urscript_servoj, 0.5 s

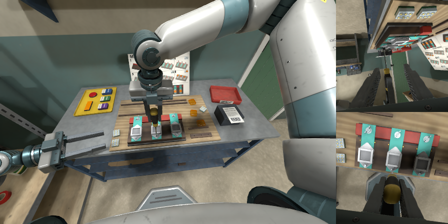R joints 116 15 -100 122 110 -74 102, 418 16 211, 1 3 -100, 0 -100 -3, 29. L joints -31 57 24 138 -61 49 -57, 373 239 155, 33 -91 -26, 94 34 0, 54. Torso joints 632. Base. Camera 130 -7 574, 65 -7 -75, -11 -99 0
servoj([2.0252, 0.2643, -1.7426, 2.1301, 1.9133, -1.2828, 1.7872]) # right
rq_move(197) # right
servoj([-0.5393, 1.0016, 0.4199, 2.4044, -1.0563, 0.8574, -0.9950]) # left
rq_move(147) # left
set_torso([0.632])
set_base([0.000, 0.000, 0.0000])

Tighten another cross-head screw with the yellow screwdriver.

servoj([2.0726, 0.2508, -1.7884, 2.1334, 1.9337, -1.2372, 2.1371]) # right
rq_move(214) # right
servoj([-0.5382, 1.0031, 0.4192, 2.4047, -1.0565, 0.8563, -0.9933]) # left
set_base([0.000, 0.000, -0.0003])
